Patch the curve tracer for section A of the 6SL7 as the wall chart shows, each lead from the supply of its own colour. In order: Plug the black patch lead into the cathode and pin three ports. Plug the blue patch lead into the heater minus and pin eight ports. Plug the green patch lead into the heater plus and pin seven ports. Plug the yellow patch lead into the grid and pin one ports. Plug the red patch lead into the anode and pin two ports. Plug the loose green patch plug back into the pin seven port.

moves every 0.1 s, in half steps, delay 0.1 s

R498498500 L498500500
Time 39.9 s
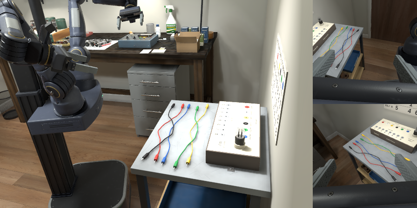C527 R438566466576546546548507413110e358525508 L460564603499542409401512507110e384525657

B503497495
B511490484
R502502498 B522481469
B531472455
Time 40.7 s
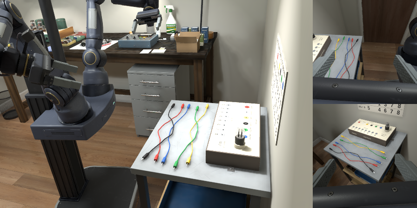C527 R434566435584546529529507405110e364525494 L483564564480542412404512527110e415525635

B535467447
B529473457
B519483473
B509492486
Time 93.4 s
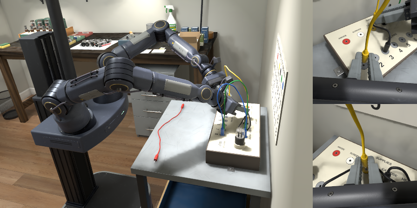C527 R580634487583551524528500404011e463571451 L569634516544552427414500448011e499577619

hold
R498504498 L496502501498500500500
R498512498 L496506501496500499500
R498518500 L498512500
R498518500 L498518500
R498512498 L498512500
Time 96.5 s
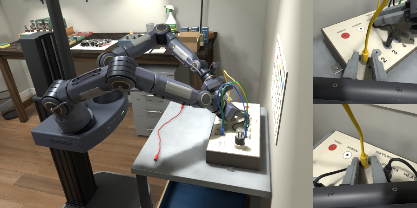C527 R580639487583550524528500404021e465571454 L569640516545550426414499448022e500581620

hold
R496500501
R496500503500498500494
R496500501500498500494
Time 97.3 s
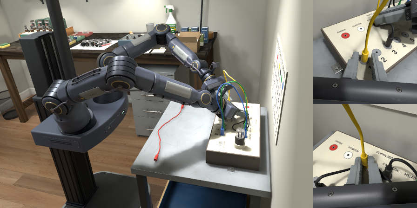C527 R579639487583550524528500404011e465571454 L568640516545550426414499448022e500581620

R496492503500500500495
R496482503
R496468503
R494454501e489492486
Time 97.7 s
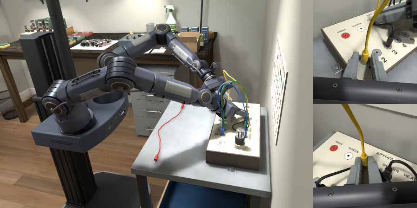C527 R580637487583551524528500404011e464571453 L569640516545550426414499448022e500581620

R496450501
R498448500
R498448498
R498452498
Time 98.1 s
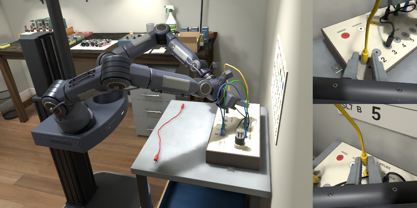C527 R579625488583550524528500404011e461568449 L568640516545550426414499448022e500581620

R498462500
R498474500
R498486498
hold
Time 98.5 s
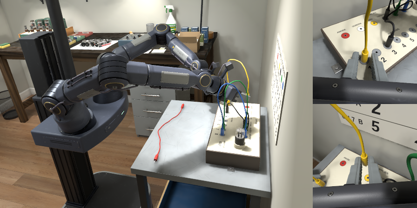C527 R579619487583550524528500404011e459567448 L568640516545550426414499448022e500581620

hold
hold
R498522500
R498546500500500502500
R498554502
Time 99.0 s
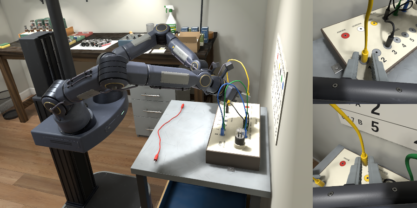C527 R579621487583550524528500404011e460568448 L568640516545550426414499448022e500581620

R498546500500500502500
R496538503
R498530498
R498516500
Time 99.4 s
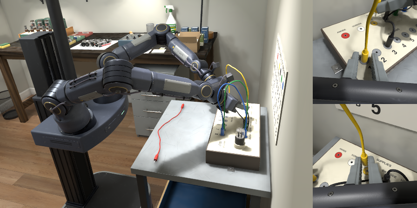C527 R580632488582552524528500404011e463572449 L568640516545550426414499448022e500581620

hold
hold
R496498501
hold
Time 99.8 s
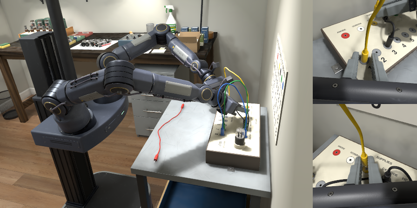C527 R580634488582552524528500404011e463572450 L568640516545550426414499448022e500581620

hold
hold
R496504499
R495510497
R498516498
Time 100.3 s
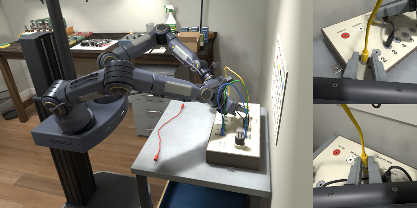C527 R580635487582552524528500404011e463572450 L568640516545550426414499448022e500581620

R498518498
hold
R496506501
hold
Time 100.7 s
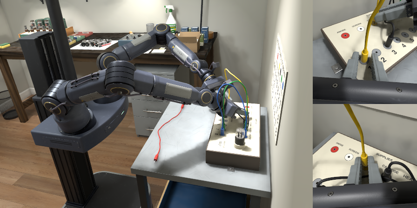C527 R580637487582551525528500404011e464573450 L568640516545550426414499448022e500581620

hold
R496512501
R496518501
R498524500500502500500
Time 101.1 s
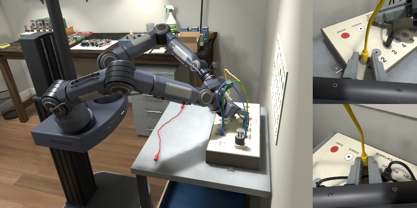C527 R580638487582551525528500404011e464573451 L568640516545550426414499448022e500581620

R496526501
R496526501498500502500
hold
R496510501
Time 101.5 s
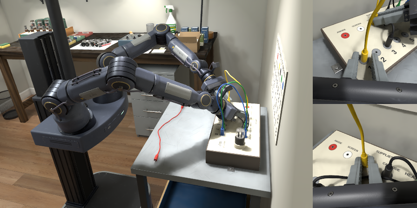C527 R580640487583549524528500404011e465572454 L568640516545550426414499448022e500582620

R496502501499500504511
hold
hold
hold
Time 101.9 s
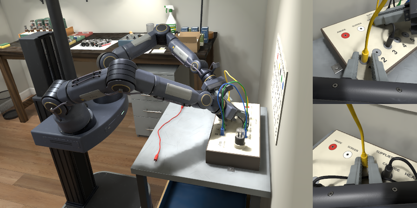C527 R580640487583551524528500404014e465573453 L568640516545550426414499448022e500581620

R496498501
hold
hold
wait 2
R470480493495498505500 L485482517508504501500
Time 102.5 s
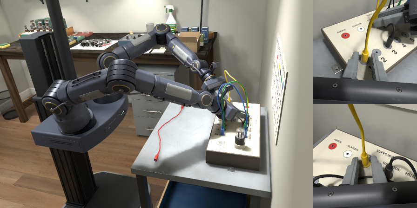C527 R580640487582551524528500404021e465573452 L568640516545550426415499448022e500581620

R445462486490494510500 L472464536515506503500
R430450482482490515500e452464450 L463456541525508504500
R423458481479486520500e453470454 L462460537531512504500
R421462482476484523500e452470462 L463462533536514506500
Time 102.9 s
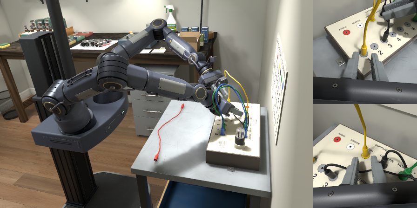C527 R568633484576561523533494406022e455564444 L563633524540561431412505453022e494570623

R421466482476486525500 L463468531536512506500
R419470482476486525500 L462470525535512504500
R419476480476484525500 L461476521536512506500
R418476476474484523500 L461480519536512506500
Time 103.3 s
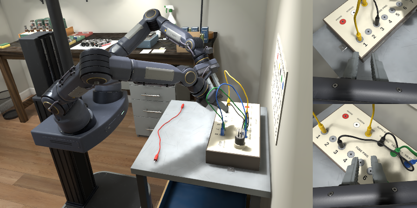C527 R553627481563575519544486411022e447558440 L556627530533576444408512462022e489560621

R413468469471486521500 L457482518536514506500
R406460464467488520500 L451486519535514504500
R403452459464492517500 L450490517533512504500
R408480462465492519500 L452498517534512506500
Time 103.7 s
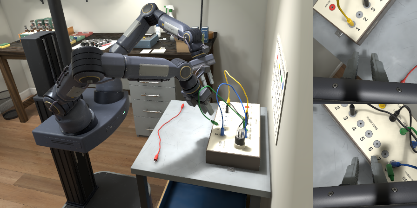C527 R537626477545588515560483422022e440554438 L548624534525590464405517476022e485552616

R426510463470488524500 L464510515536512506500
R430518464472486525500 L464516515536512506500
R426518465474486523500 L460516515534512506500
R429518466474486523500 L458516516533512504500
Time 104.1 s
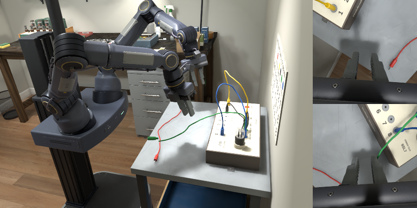C527 R518625469529596498570477432022e433546439 L539625538520597486402518490022e485548610

R428522464474486525500 L458520516533512504500
R437526465474486525500 L462526515533510504500
R439530464474486523500 L462530517534510506500
R443534466476486523500 L464532517534512506500
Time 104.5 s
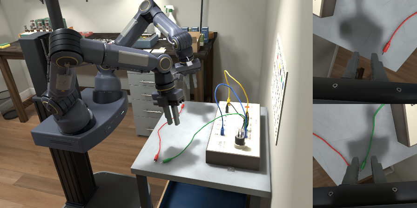C527 R503630462513597481581479445022e430544441 L530630542517598510401517503022e487547602

R450534469476486525500 L468532514533512504500
R454536470474486525500 L470534514533512504500
R458536473474486525500 L474536513533512504500
R465536478476486523500 L478536512531512504500
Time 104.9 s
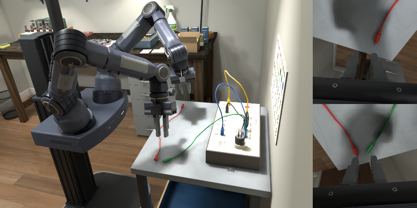C527 R491639454496592462591487460022e436546442 L523639545515592536402510516022e493551590

R474536480476484523500 L481536509531510504500
R481536487474484523500 L487536506531510504500
R488534492476486523500 L491534504529510505500
R493520497486492513500 L494520503519508503500
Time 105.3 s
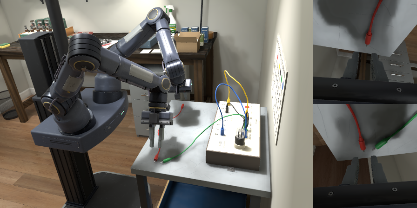C527 R486646450487583446596496471022e443550445 L520646547516583553403503525022e497556581

R496506501495498505500
hold
hold
hold
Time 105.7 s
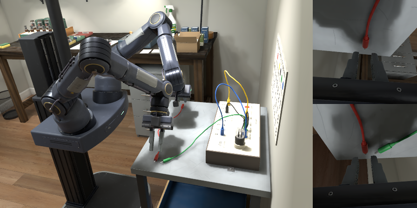C527 R486649450484579440597501474022e448553447 L519649547517578560404499529022e499559577

R498498500
L500500500
hold
hold
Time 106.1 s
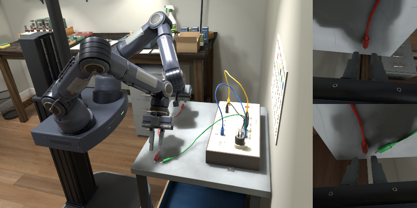C527 R486649450484579441597501474022e448553447 L520649547517579559404499528022e499559577

hold
R500516498 L498516500500498498500
R499532496500498498500 L496532499
R499534496 L496534499
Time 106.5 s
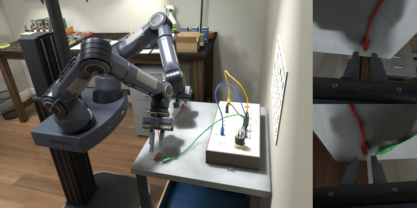C527 R486651449484579441597500474022e448553447 L519651547517579559404500528022e499560576

R498526498 L496524501
R498514500 L498514500
hold
hold
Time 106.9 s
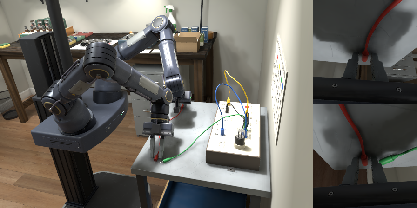C527 R486656449485579440597500475022e451557446 L519656547517579560404500528022e501563574

R498498500500500500478 L498498502500500500478
hold
hold
L498498500
hold
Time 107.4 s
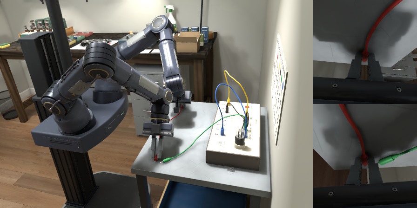C527 R486656449485579440597500475011e451557446 L519656547517579560404500528011e501563574

hold
R498478500505504493500 L498478500492498499500
R498458500510510486500 L498458502482494499500
R496450501514516479500 L498448502475492498500
R498454500518518476500 L501454504473492499500
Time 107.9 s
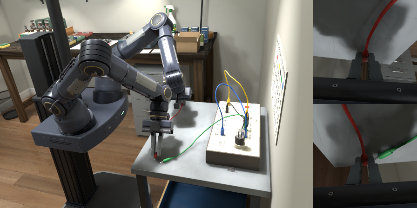C527 R486652449487582444596496472011e446553445 L519652547516582554403502526010e499559579

R504456497520520474500 L505456503472492501500
R509458496518520476500 L511458502470492501500
R516462501518518476500 L518462501471492499500
R525462506518518474500 L525464502471492499500
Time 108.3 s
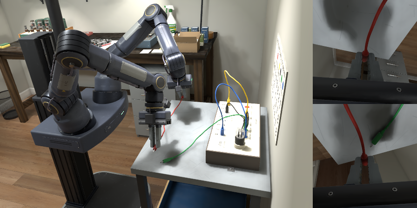C527 R487642448496590457588483456011e433545442 L521642547513592537402506519010e493551592

R532464508518518474500 L529466501471492499500
R539466511520520476500 L532466498471492499500
R543470514520518476500 L538470495471494499500
R548474518518518474500 L544472496471494499500
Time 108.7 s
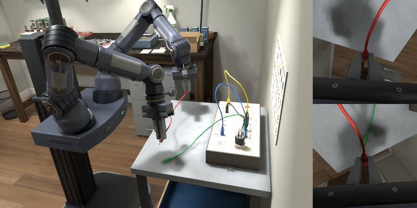C527 R494634450508595469577475441011e426541441 L527634547512598517401510511010e488548602

R553474523518518474500 L548474497471492499500
R556476528518518476500 L553476492471492499500
R555478537518520474500 L562478483471492499500
R551482548518520474500 L568482473471492499500
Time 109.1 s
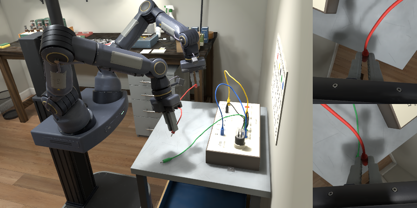C527 R508628455524595481560470426011e426541441 L540628545511599493401512502010e488551610

R547486556518518474500 L573486466471492497500
R547488567520518474500e522506508 L580488459471492497500
R546492573520518474500 L581492453471492499500
R548496575518518474500 L578494449471492499500
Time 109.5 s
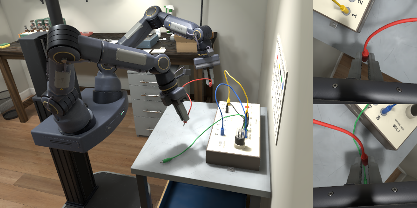C527 R517626466538592489545471416011e429542443 L555626538512596475401511494010e494558609

R553498580518518474500 L573496446469492498500
R557498581518518474500 L569498445469492498500
R559498577518518476500 L560498448471492497500
R562498572520518474500 L552498450471492499500
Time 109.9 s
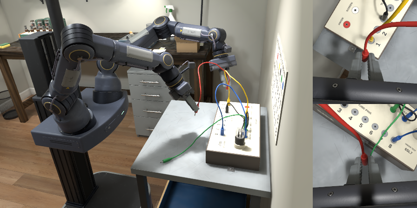C527 R530626483554584494527476407011e438543449 L571625526514588455401509486010e502570603

R567498569520520474500 L544496453471492499500
R568498561518520474500 L536498461471492497500
R567498555518520474500 L528498466471492497500
R565500545520518474500 L526498473471490499500
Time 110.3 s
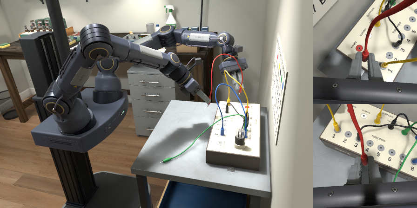C527 R547626500570572496508487401011e452547462 L583625515518575436403505478010e508583598

R561504536518518474500e546538530 L521502480473492499500
R556510530516516477500 L515510483475494498500
R549520524510510486500 L510522486484496499500e511554502
R539528513503504495500 L504530489
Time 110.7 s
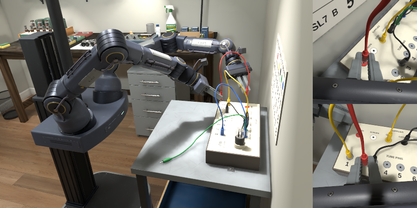C527 R560628508580560495495499400011e461555468 L587627511522561424404500472010e509592600

R525532504 L500534490
R512530498 L495530493
R501516496 L493516497
R498504498 L496504499
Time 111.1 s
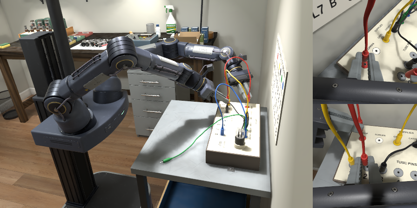C527 R566635509581559495494500400011e465561470 L588634509522560424404500472010e510596600

hold
hold
hold
hold
hold
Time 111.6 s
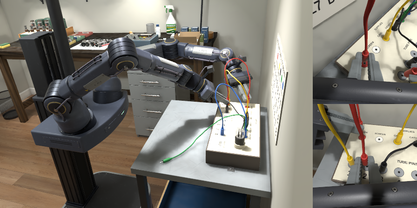C527 R566635509581559495494500400011e465561470 L588634509522561424404500472010e510596599

R497498496 L496496499
hold
hold
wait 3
R498502498 L496504499
